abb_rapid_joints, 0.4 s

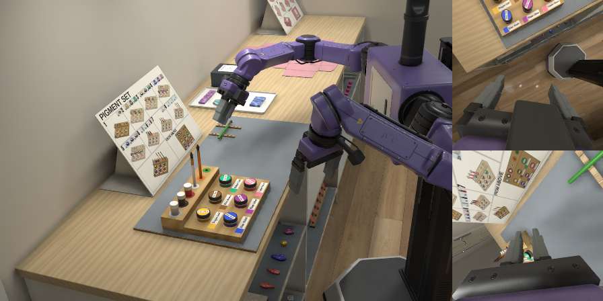R joints 84 54 102 104 60 69 89, 610 -148 139, 52 39 -76, -64 -42 -65, 21. L joints 111 91 97 112 -22 -131 15, 404 395 232, 13 -22 -97, -86 -51 0, 94. Torso joints 673. Base. Camera 598 1388 885, 0 -87 -49, -100 4 -6
T_ROB_R: MoveAbsJ [84.0,53.6,101.8,103.7,59.6,68.6,89.0], vmax, fine, tool0;
T_ROB_R: g_MoveTo 21.4;
T_ROB_L: MoveAbsJ [111.4,90.7,96.8,112.1,-22.4,-130.6,15.0], vmax, fine, tool0;
T_ROB_L: g_MoveTo 93.6;
Set_torso [673.5];
Set_base [0.0,0.0,0.0];

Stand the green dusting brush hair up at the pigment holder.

T_ROB_R: MoveAbsJ [76.8,63.3,105.8,92.2,80.9,73.8,92.5], vmax, fine, tool0;
T_ROB_L: MoveAbsJ [111.3,90.8,96.8,112.1,-22.5,-130.5,14.9], vmax, fine, tool0;
T_ROB_L: g_MoveTo 94.0;
